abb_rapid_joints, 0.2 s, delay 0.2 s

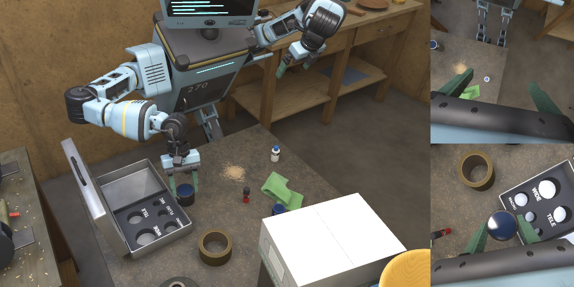R joints -44 120 76 108 78 -77 63, 563 -340 124, 35 -9 -93, -23 -97 1, 57. L joints 160 20 -109 70 -34 115 -126, 464 133 363, -42 -1 -91, -1 100 -1, 110. Torso joints 356. Base. Camera 1238 -627 930, -66 39 -65, 51 86 0
T_ROB_R: MoveAbsJ [-43.9,119.9,76.0,108.2,78.2,-77.3,63.0], vmax, fine, tool0;
T_ROB_R: g_MoveTo 56.9;
T_ROB_L: MoveAbsJ [160.2,19.8,-109.0,70.0,-33.8,115.0,-126.4], vmax, fine, tool0;
T_ROB_L: g_MoveTo 110.0;
Set_torso [355.9];
Set_base [0.0,0.0,0.0];

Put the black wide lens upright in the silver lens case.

T_ROB_R: MoveAbsJ [-42.2,115.2,73.4,100.6,78.5,-76.5,59.2], vmax, fine, tool0;
T_ROB_R: g_MoveTo 52.1;
